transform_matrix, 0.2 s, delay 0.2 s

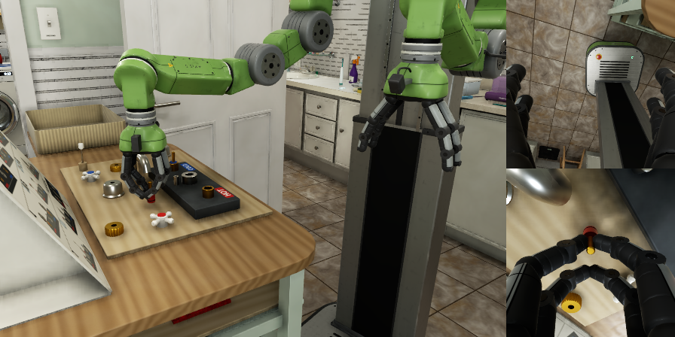R 555 -278 55, 0 0 -100, -64 77 0, 2, tips 18 -9 146, 18 10 146, -18 4 146, -18 -7 145. L 338 193 199, 0 0 -100, 0 -100 0, 126, tips 18 74 147, 18 -74 147, -18 -74 147, -18 74 147. Base. Camera 1008 458 406, -69 -64 -34, -68 73 1
right matrix: -0.770 -0.638 -0.002 0.555 -0.638 0.770 0.003 -0.278 0.000 0.003 -1.000 0.055; gripper: 0.002; thumb: 0.018 -0.009 0.146; index: 0.018 0.010 0.146; middle: -0.018 0.004 0.146; ring: -0.018 -0.007 0.145
left matrix: 1.000 -0.001 -0.001 0.338 -0.001 -1.000 0.001 0.193 -0.001 -0.001 -1.000 0.199; gripper: 0.126; thumb: 0.018 0.074 0.147; index: 0.018 -0.074 0.147; middle: -0.018 -0.074 0.147; ring: -0.018 0.074 0.147
base: 0.000 0.000 0.000

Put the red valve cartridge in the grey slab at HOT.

right matrix: -0.616 -0.788 0.000 0.528 -0.788 0.616 0.002 -0.247 -0.001 0.001 -1.000 0.107; gripper: 0.000; thumb: 0.018 0.004 0.139; index: 0.018 -0.010 0.137; middle: -0.018 -0.014 0.135; ring: -0.018 0.011 0.136
left matrix: 1.000 -0.001 0.000 0.337 -0.001 -1.000 0.001 0.193 0.000 -0.001 -1.000 0.199
